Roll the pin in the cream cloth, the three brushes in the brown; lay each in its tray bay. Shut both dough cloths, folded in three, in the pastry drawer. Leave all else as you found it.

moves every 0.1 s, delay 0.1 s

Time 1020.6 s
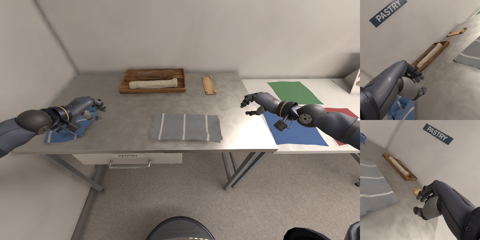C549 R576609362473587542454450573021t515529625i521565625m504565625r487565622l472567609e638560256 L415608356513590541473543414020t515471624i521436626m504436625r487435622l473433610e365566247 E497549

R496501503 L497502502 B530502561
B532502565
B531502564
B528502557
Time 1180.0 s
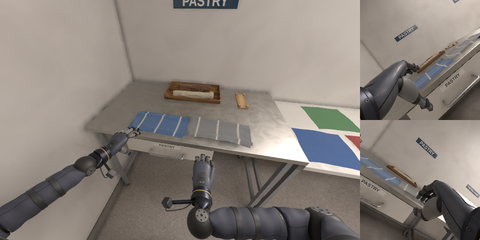C540 R521630331512572568512431571024t515527624i521566625m504567625r487567621l472568610e594610274 L447630363537572559463570439096t515512623i521396625m504394625r488394622l472397603e380601253 E511540

L502502499500499500500t500487502i500509501m500509500r500509500l500509505
L506506497500498500500t500484501i500511500m500512500r500512500l500508504
L510510496501497500500m500512500r500512500l500507503
L513514494501496500500t499491499i500503498m500512500r500511500l501507503
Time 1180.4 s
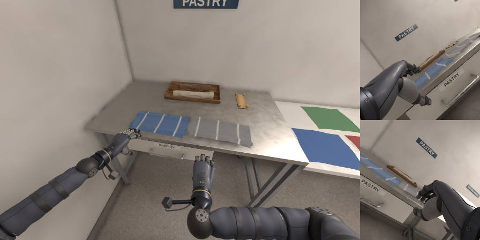C540 R521630331512572568512431571024t515527624i521566625m504567625r487567621l472568610e594610274 L449632363536572560464570438077t516498625i521408627m504404625r488403622l472404607e382604252 E511540

L515516494501495499500t499488500i500507499m500512500r500512500l501511502
L516517494502494499500t500486500i500512500m500512500r500512500l500517502
L516517495502494500500t500488500i500512500m500512500r500512500l500513500
L516516496501495500500t500492500i500512500m500511500r500511500l500504500
